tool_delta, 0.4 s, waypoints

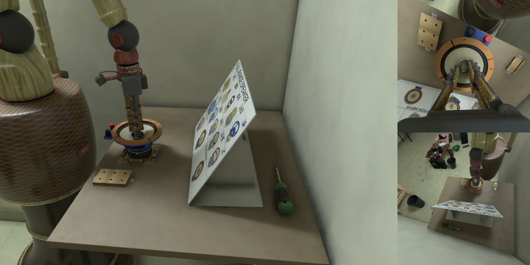R -197 440 809, 1 100 0, -33 0 95, 24. Camera 539, 0 49 87, 100 1 0

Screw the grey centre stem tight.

R499500500500500384500
